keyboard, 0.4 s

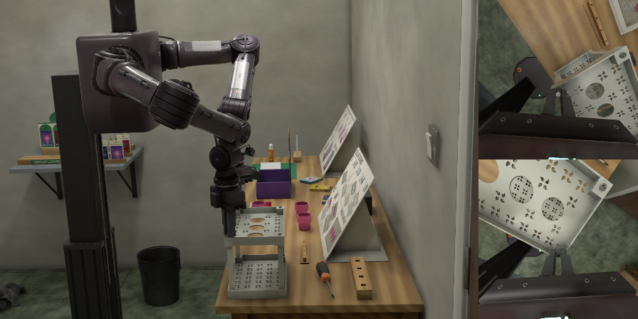R -56 595 1652, 0 100 0, 52 0 -85, 10. L -41 591 1886, 0 100 0, 74 0 -67, 10. Base. Camera 787, -1 23 97, 100 5 0

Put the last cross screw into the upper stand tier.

R> s3 e50 x10 L> e50 x10
